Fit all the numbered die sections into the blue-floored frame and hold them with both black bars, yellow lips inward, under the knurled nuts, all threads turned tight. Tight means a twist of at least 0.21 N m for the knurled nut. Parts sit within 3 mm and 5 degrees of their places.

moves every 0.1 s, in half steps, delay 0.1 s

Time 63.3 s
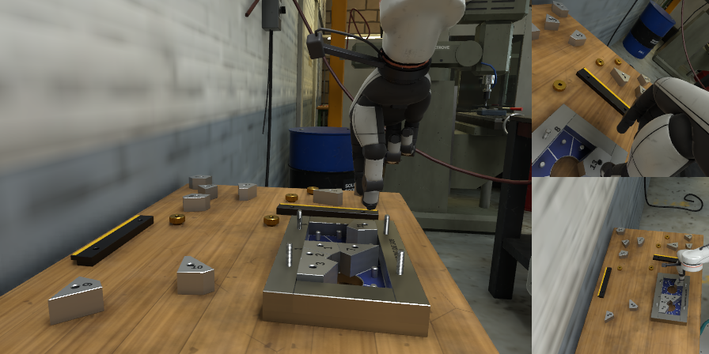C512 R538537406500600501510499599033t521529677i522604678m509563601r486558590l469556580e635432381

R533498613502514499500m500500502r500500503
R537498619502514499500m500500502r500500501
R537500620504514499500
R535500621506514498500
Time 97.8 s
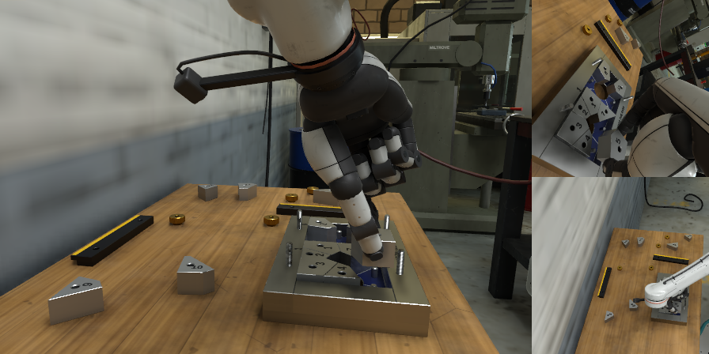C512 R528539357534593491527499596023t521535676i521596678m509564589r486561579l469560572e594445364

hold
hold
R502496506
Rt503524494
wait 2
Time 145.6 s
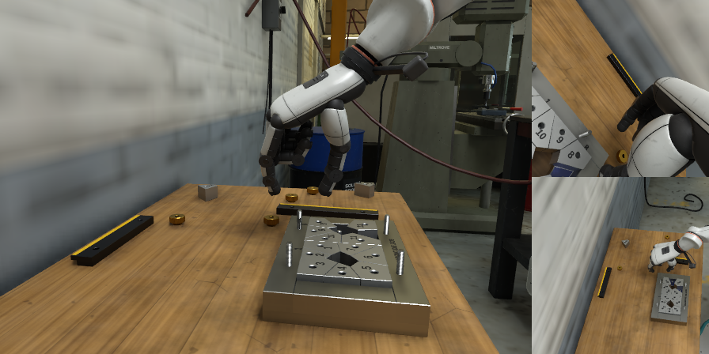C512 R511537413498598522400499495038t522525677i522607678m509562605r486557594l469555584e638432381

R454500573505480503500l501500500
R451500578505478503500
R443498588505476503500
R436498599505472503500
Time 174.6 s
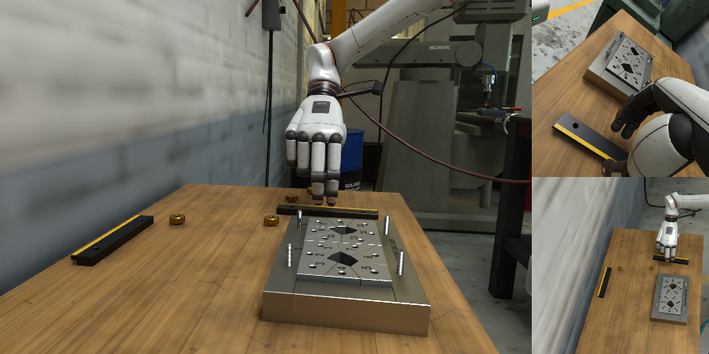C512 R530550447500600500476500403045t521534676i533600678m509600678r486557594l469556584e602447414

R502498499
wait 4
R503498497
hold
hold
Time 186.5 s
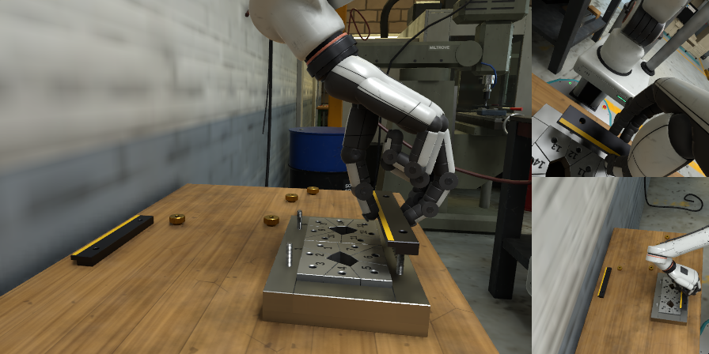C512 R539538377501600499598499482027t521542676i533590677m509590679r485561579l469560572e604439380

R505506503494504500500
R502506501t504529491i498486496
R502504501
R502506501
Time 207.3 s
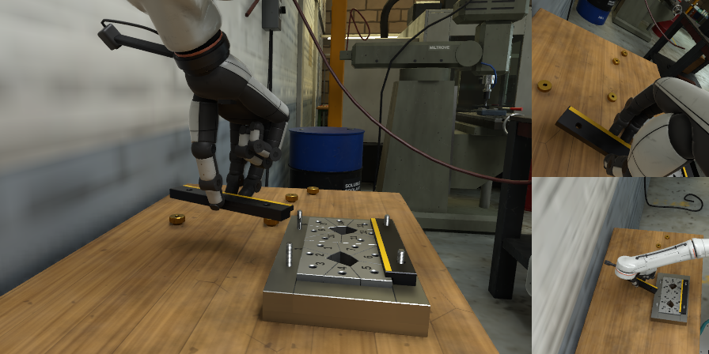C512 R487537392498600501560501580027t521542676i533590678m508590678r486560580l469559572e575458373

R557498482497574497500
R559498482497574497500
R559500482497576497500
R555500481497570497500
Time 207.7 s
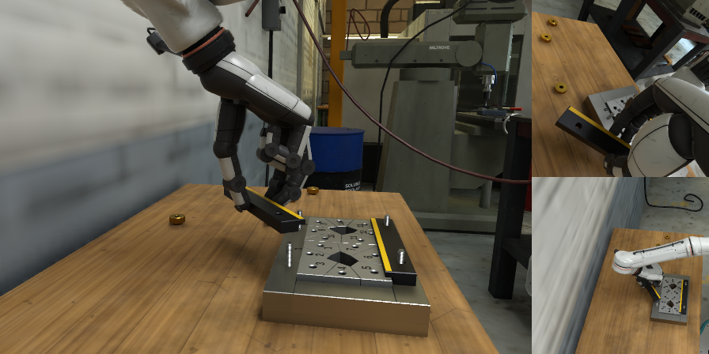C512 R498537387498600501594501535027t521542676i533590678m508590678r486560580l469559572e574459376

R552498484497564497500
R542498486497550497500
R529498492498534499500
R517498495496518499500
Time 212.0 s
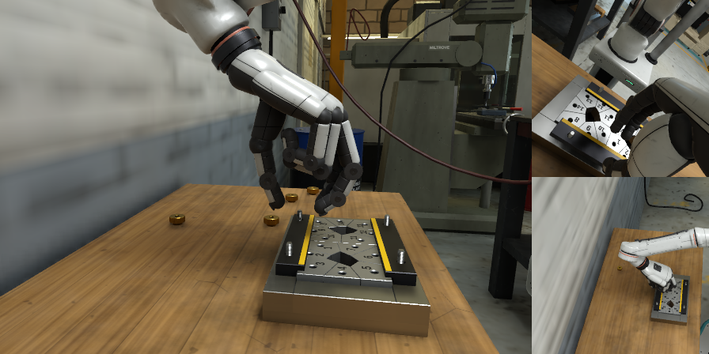C512 R510535383500600501598500483040t521536676i533597678m509597678r486557588l469556581e579454381

Rr500500503l501500502
Rr500500503
Rr500499502l500499502
hold
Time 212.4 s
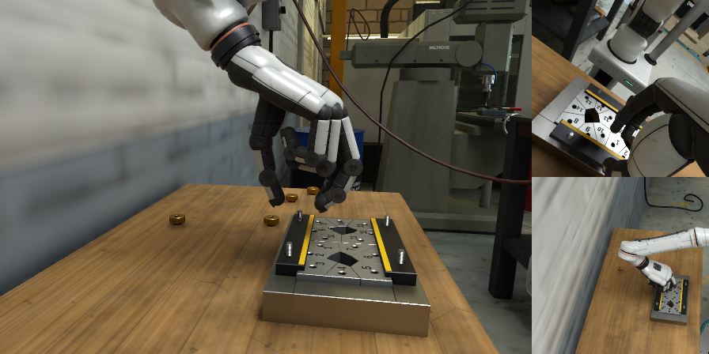C512 R510535383501600501598500483040t521536676i533597678m509597678r486557593l470556583e579454381

Rt500494502i500508502m499495497
Rt500479503i497523503m498476480
Rt500465502i493538501m499466455
Rt501462499i490539497m501474441
Rt501472496i492524496m502490453l501500501
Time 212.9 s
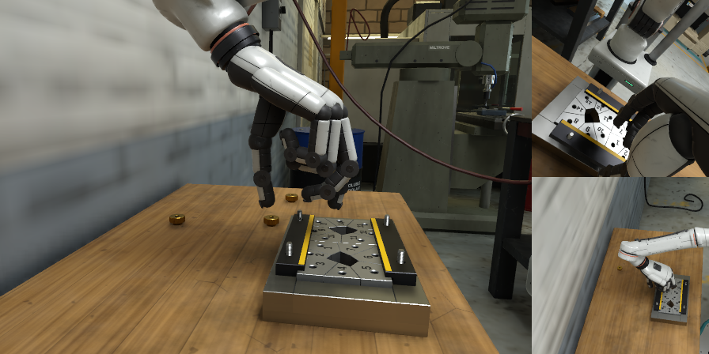C512 R510535383501600501598500483060t521515680i530621681m507572655r486557594l469555584e579454381

Rt500483496i495512496m501498478
Rm500499492
Ri499503499m500500496
hold
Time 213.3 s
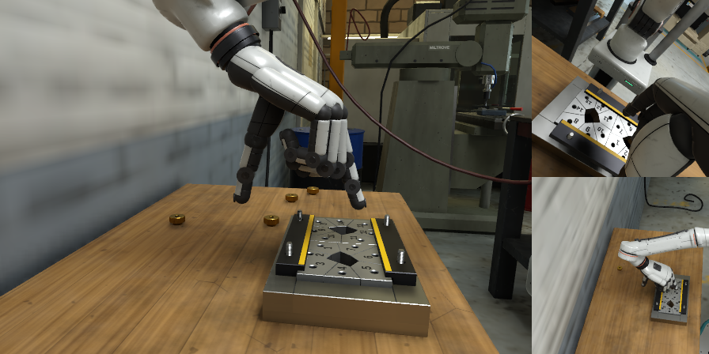C512 R510535383501600501598500483095t522486675i522643678m509561609r486557594l470555585e579454381

Rt500499500
R503498503t500508501i500496501
R502498516500496500500t500514502i500489502
R504498536500492500500t500515501
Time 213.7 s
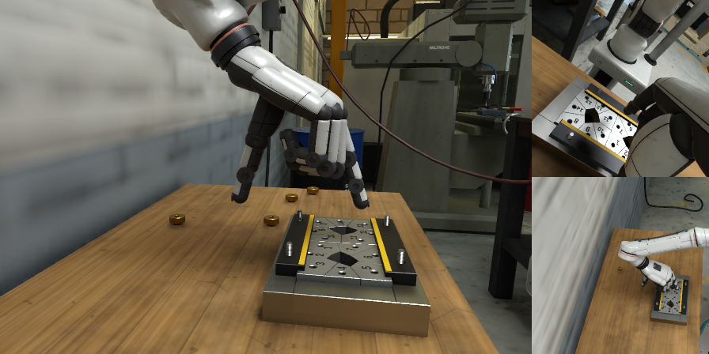C512 R510535383501600501598500483097t521486676i522647677m509562606r486557594l470555585e579454381

R504500569500484500500t500512500i500490500
R507502600499478498500t500510500i500489500
R506502621499474498500t500512500i500489500
R506504629500470500500t500512500i500489500
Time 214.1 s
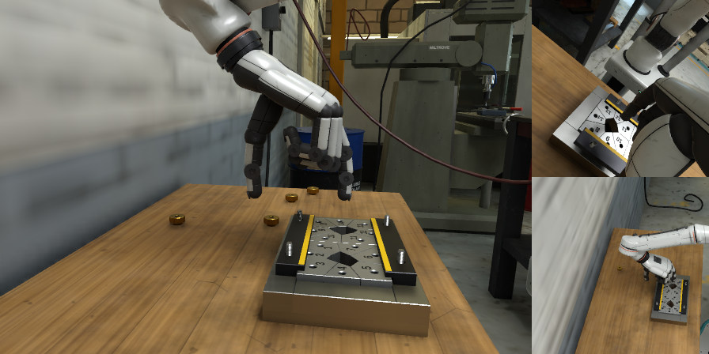C512 R511535397501600501600499494071t521504677i522631678m509562606r486557594l470555585e579454385

R507504633502470499500t500510500i500489500
R507502633504470499500t500509500i500489500
R507502633504470499500t500509500i500489500
R507502633504468499500t500509500i500489500
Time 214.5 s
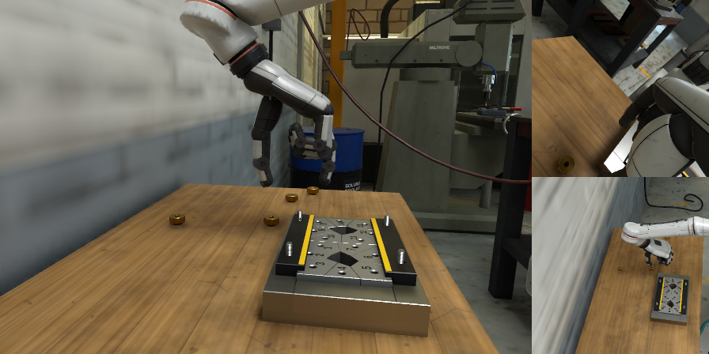C512 R512536425501600500599499517050t521518677i522617678m509562606r486557594l470555585e580455393

R507502631504468499500t500509500i500488500
R504500629504470499500t500509500i500487500
R505500623504472499500t500510500i500494500
R505504611502474501500t500503500i499495500
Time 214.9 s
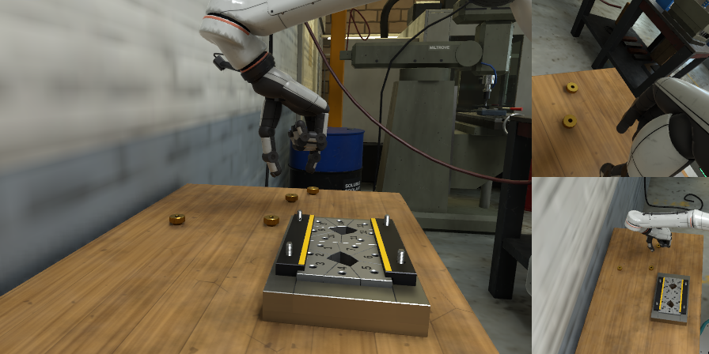C512 R513537454503600500592497539032t521529677i522602678m509561605r486557594l470555585e580457402

R504512584504480501500t500504500
R502526553504488501500t500503499i500494499m500500499r500500499l500500499
R501542525t500502500i500499500m500501500r500501500l500500499
R500548506l501500500
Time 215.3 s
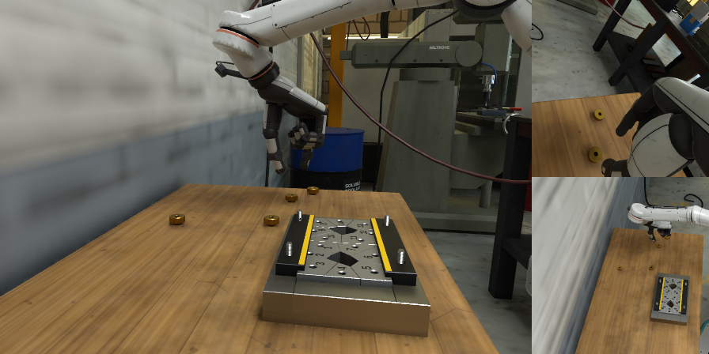C512 R514541473504600500585497552023t521535677i521597678m509561605r486557594l470555585e580459408

R499540498502498501500i500501500m500500501r500500501l500500501
R501526498
R501512498
hold
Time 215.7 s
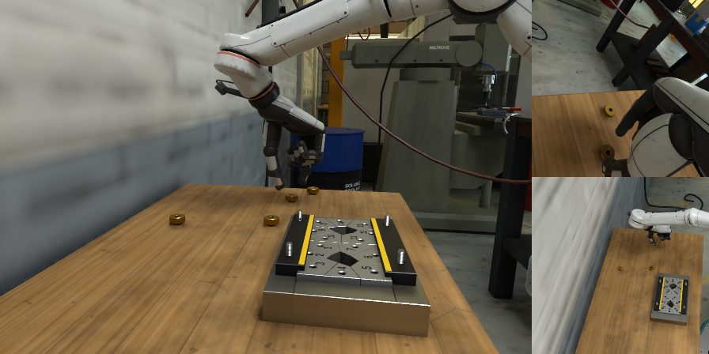C512 R514550474504600501584496553023t521535677i522597678m509562606r486557594l470555585e579461408

R502498499
hold
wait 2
R501498498
hold
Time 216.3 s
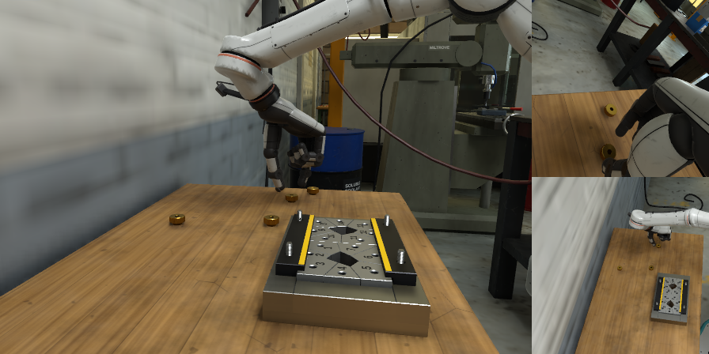C512 R514550474503600501584497553023t521535677i522597678m509562606r486557594l469555585e579461408

R499498498
hold
hold
hold
R503504497t500501500
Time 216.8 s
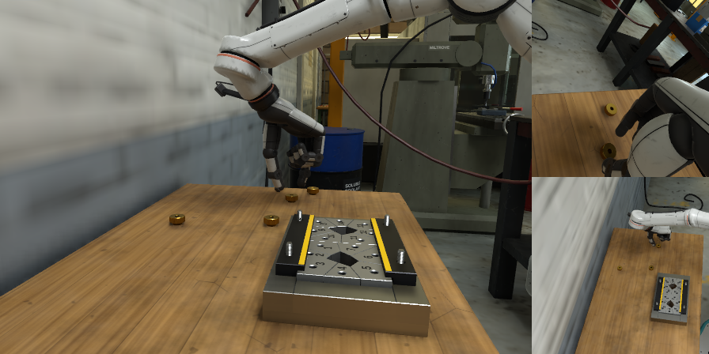C512 R514550474503600501584497553023t521535677i522597678m509562606r486557594l469555585e578461408

R503514497501502502500
R503520497
R504524499
R502520499
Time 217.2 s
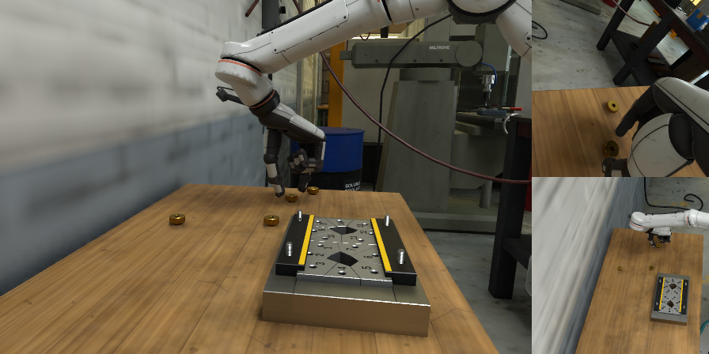C512 R514554474503600502585497553022t522536677i522597678m509562606r486557594l469555585e578461408

R502514499
R502506499
hold
hold
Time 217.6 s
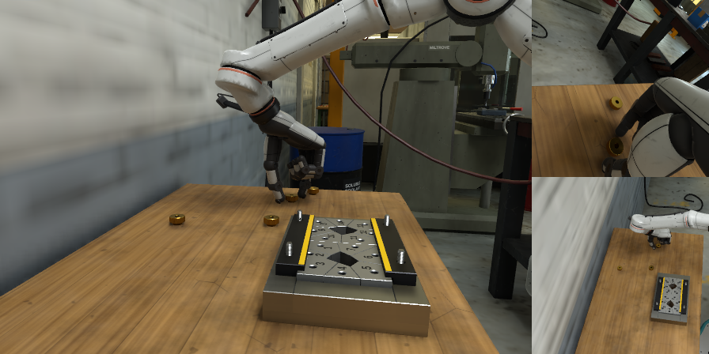C512 R514557474502600502585497553022t522536677i522597678m509562606r486557594l469555585e578462409

Rt500504500i500497500
R502500499t500506500i500495500
hold
Rt500505500i500495500
Rt500505500i500495500
Rt500505500i500495500
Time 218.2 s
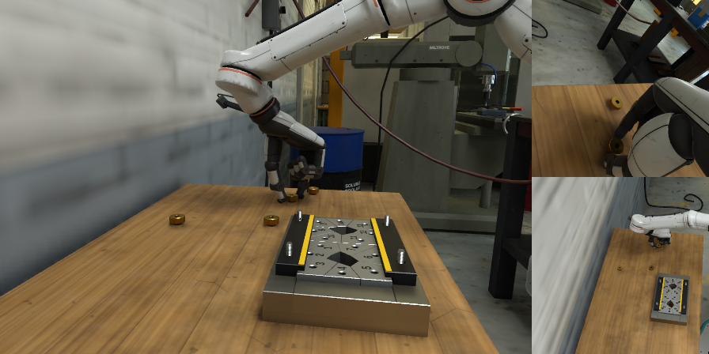C512 R514557474502600502585497553013t522542677i522592678m509561606r486557594l469555585e577462409

Rt500505500i500494500
Rt500506498i500494498m500500499r500500499l501500499
Rt501516495i502484495m500500496r500500496l501501496
Rt502525491i504475491m500499495
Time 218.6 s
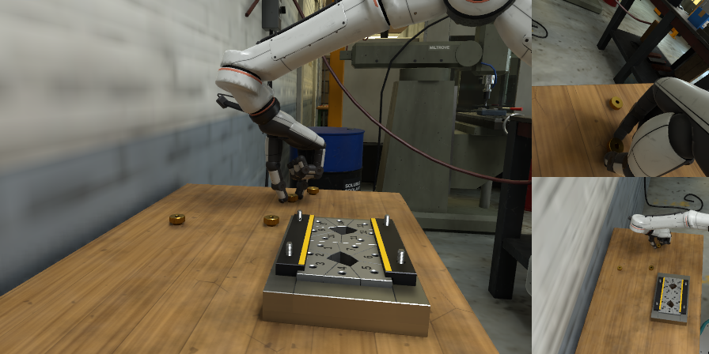C512 R514557474502600502585497553009t522545677i522588679m509561605r486557594l470555585e578462409

Rt502527490i504474490m500500495r500500496l501501496
Rt503528490i505473490m500500495r500500496l501501496
R502494499t502527491m500500495r500500496
R502484499m500500496r500501496l500501497
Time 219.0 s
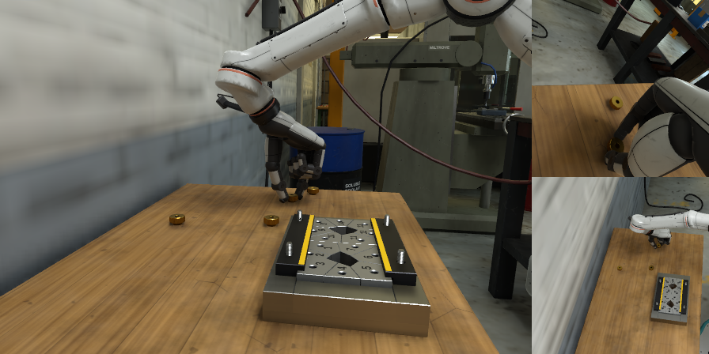C512 R514557474503600502585497553007t522547676i522587678m509562599r486557588l470557579e577462409

R501470498m500500496r500501496l500501497
R504446493m500500496r500501496l500501497
R509428481500502500500t503527491m500500496r499501496l500501497
R519428455500508500500m500501496r499501497l500501497
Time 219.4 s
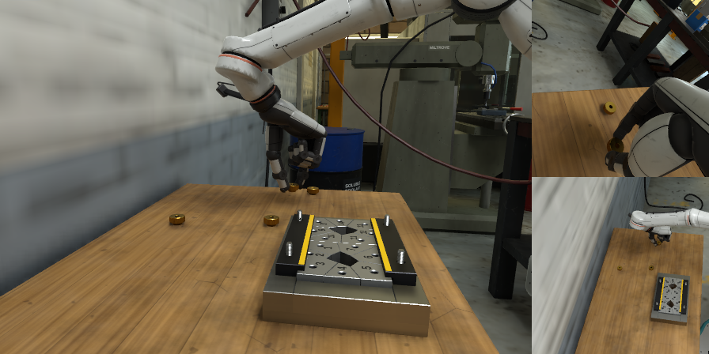C512 R515548473502600502585497553007t521547676i523587678m509562593r486558583l470558575e579460408

R528442428500514500500
R539464400500518500500t504527491m500502498r500502498
R547482383499520498500
R549496377499522496500
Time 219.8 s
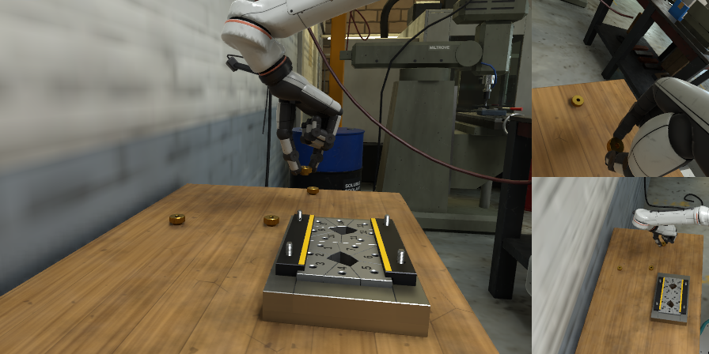C512 R521538456501600502590498543007t521547676i523587678m509564590r486559580l469559573e586451401

R547500377497522497500
R547502377498522499500
R550500379498522499500
R551500376497522497500
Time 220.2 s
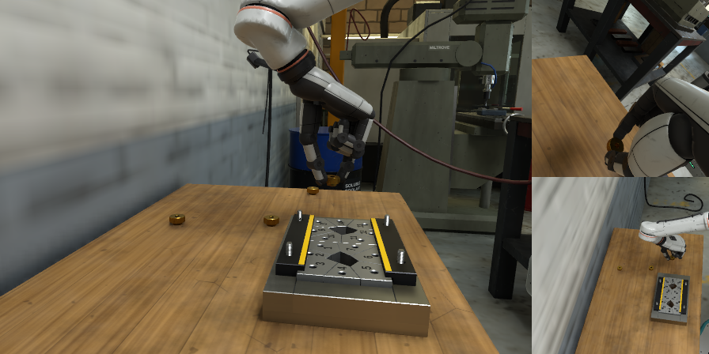C512 R531538429501600503596498529008t522547676i523587678m509564589r486560580l469559572e595444391

R549500377495522497500
R547500383495522497500
R544500395495520497500
R533500423496514499500
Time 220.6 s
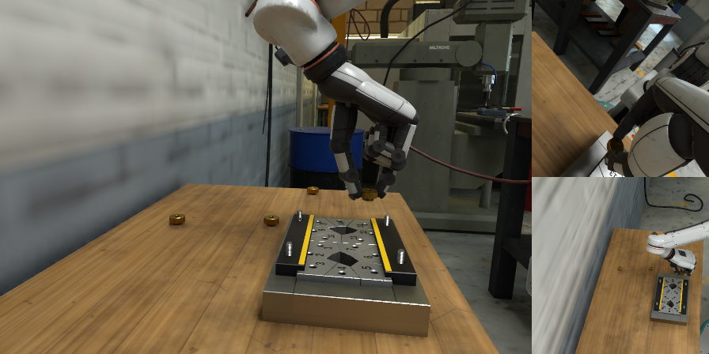C512 R540537403502600502599497513008t522547676i523587678m509564589r486560580l469559572e604439384

R519500455496508499500
R511500478
hold
R502500501498502499500
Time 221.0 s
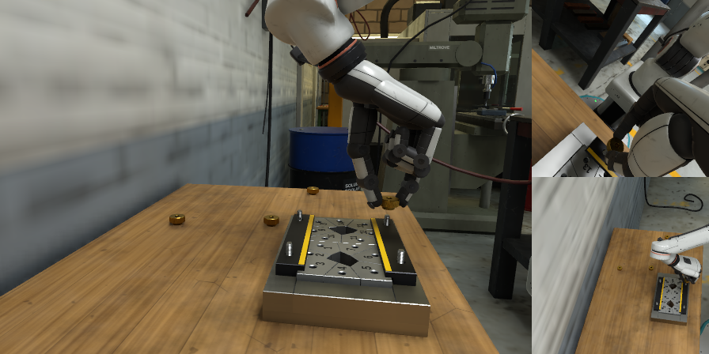C512 R544537394503600501600497508008t522547676i523587678m509564589r486560580l469559572e607438382

hold
hold
R502498499
R500500500
R499504502
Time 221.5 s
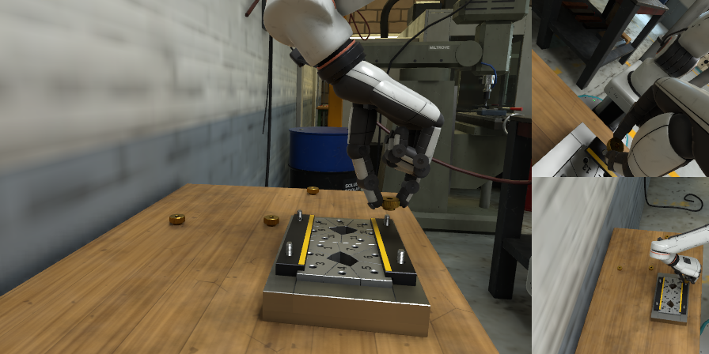C512 R544538394503600500600497508008t522547676i523587678m509564589r486560580l469559572e607438382

R499508502
R501508502
R502508501
R502508501
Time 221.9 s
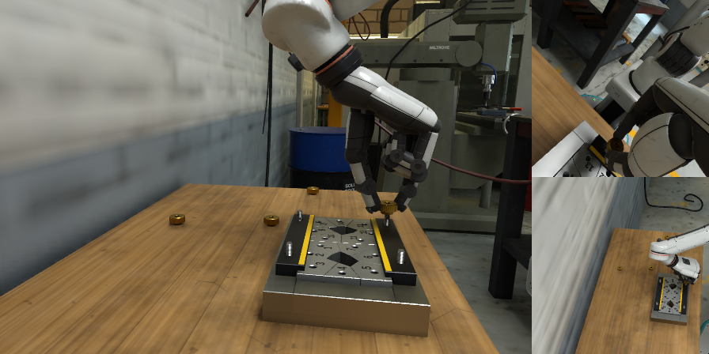C512 R543540394503600500600497508008t522547676i523587678m509564589r486560580l469559572e606438382

R502508501
R502508499t505527491r499501499
R502506499
R502506499
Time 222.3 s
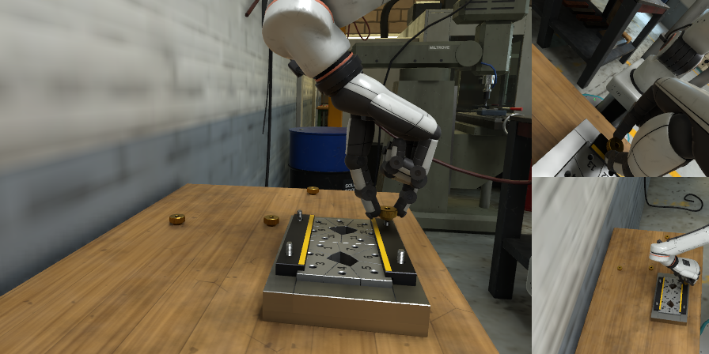C512 R543542394503600501600497507008t523547676i523587678m509564589r486560580l469559572e605438382

R502504501
R501504502
hold
R502498501
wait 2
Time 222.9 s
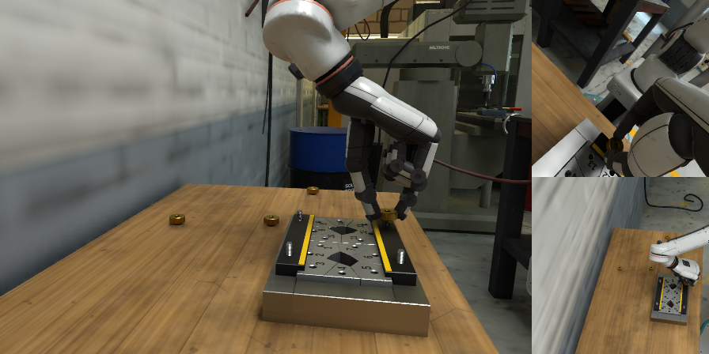C512 R544542394503600500600497508008t524547677i523587678m509564589r485560579l469559572e605439382

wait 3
Rt501513497i502488497
Rt500503499i500497499m500500502r500499502l500500502
Rt500495500i500505500m500500503r500499503l500499503
Rt497496500i502504500m500499504r500499504
Rt491499500i509501500m500499504l501499503
Rt485504500i514496500m500500503r500500502
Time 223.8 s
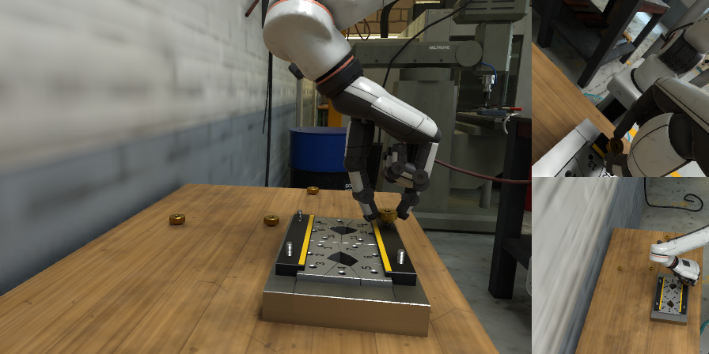C512 R544543394503600501600497508014t522543677i525592678m509563593r486559583l469558575e605438382

Rt485508500i515493500m500500503r500500502l501500502
Rt491509500i509492500
Rt500510499i501491498m500500502r500500502l501500501
Rt507512498i495488497l501500501
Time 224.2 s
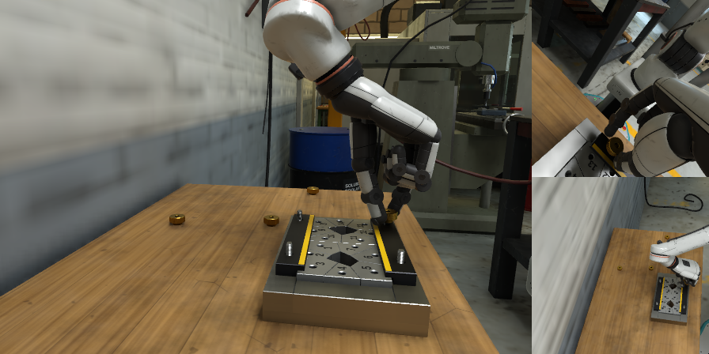C512 R544543394503600500600497508002t506551677i541584679m509563596r486559585l469558578e605438382

Rt509513498i493488497m500500501
Rt511508499i495492498m500500501l500500501
Rt511508499i494492497r500499501
Rt512508498i494493497
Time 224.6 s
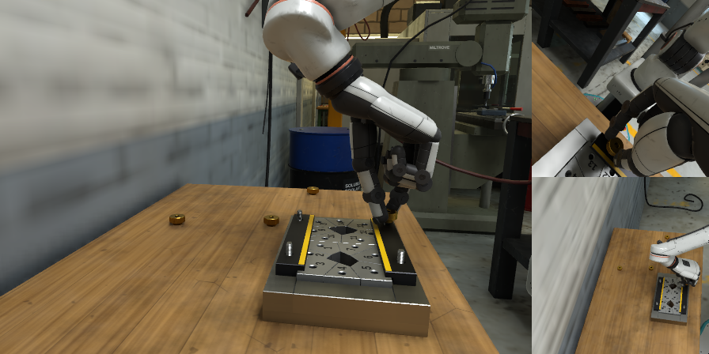C512 R543542394503600501600497508000t508552677i538581678m509563598r486559587l469558579e605438382

Rt513509497i493492496m500500501
Rt514510497i493492496
Rt514511496i493490496l501500501
Rt513512496i493489496
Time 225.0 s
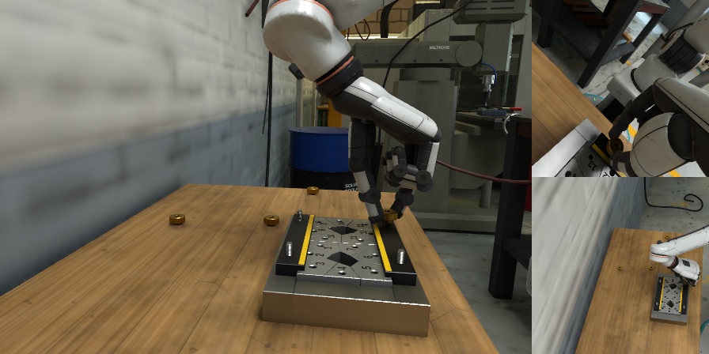C512 R544543394503600501600497508006t514547677i531586679m509563599r486558588l469558579e605438382

Rt512514496i494488496
Rt510515496
Rt505501499i498501500
Rt503498499i500503500
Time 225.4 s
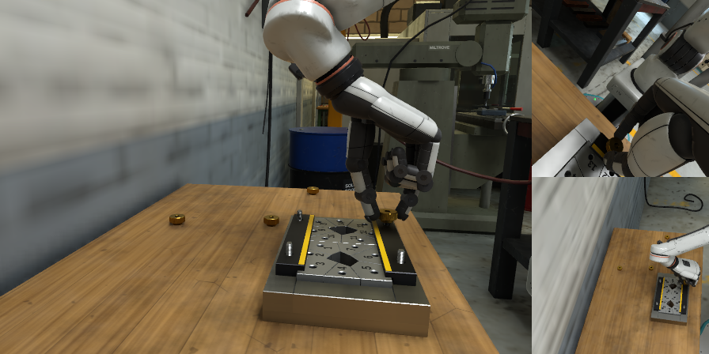C512 R544543394503600500600497508010t523545677i522589679m509563599r486558588l470558580e605438382

Rt500497499
Rt494499499i506501499
Rt486502500i513498500
Rt482507500i517494500
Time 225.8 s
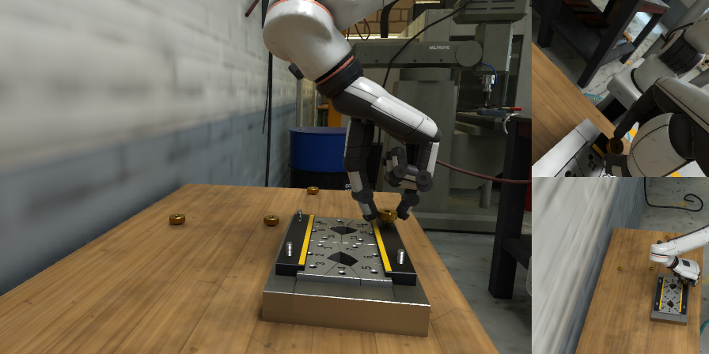C512 R544543394503600501600497508014t521543676i526591678m509563599r486558588l470558580e605438382

Rt486509500i513492500
Rt495510500i504491499
Rt505511499i497489498
Rt510513498i494488497
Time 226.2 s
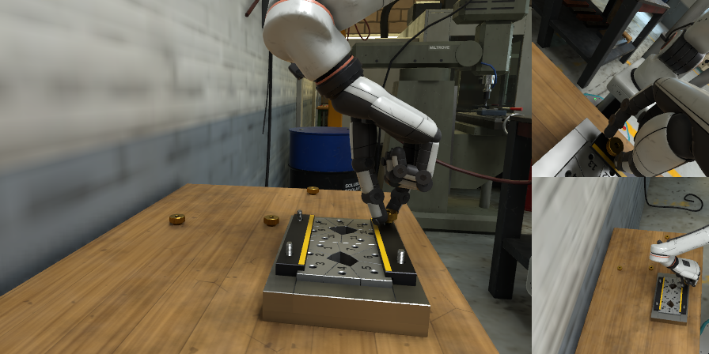C512 R543542394503600500600497508000t505551677i540582678m509563599r486558588l470558580e605438382

Rt512509499i495491498
R502500501i495492497
Rt512509498i494492496
Rt512510497i493492496r500500501
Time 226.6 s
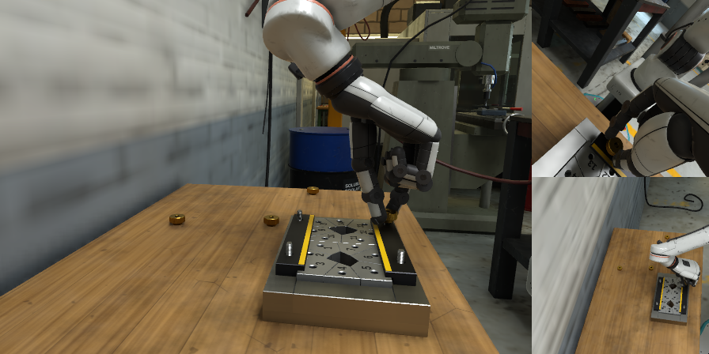C512 R543542394503600501600497508001t509551677i537582679m509563599r486558588l470558580e605438382

Rt513510497i492492496
Rt513511496i492491496
Rt513512496i493489496
Rt512513496i495488496
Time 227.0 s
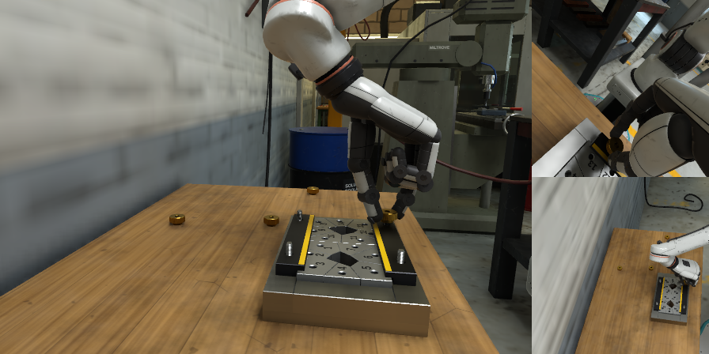C512 R544543394503600500600497508007t517547677i528587679m509563599r486558589l470558580e605439382

Rt510514496i497487496
Rt504501499i497500500
Rt502498499i498503500
Rt502497499i499504499
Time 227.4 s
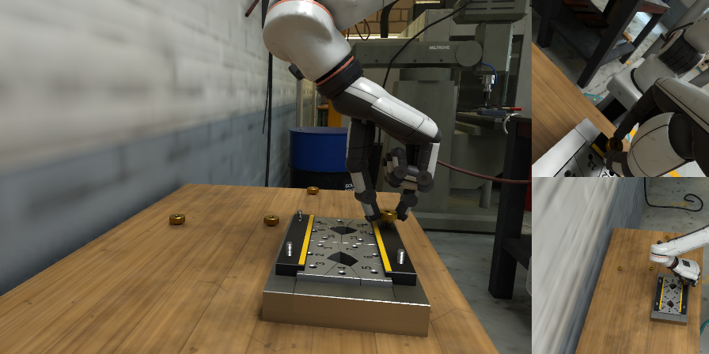C512 R544543394503600500600497508010t524545677i522589679m509563599r486558589l470558580e605439382

Rt497497500i503503500
Rt489500500i510500500
Rt482505500i516496500
Rt483508500i516492500
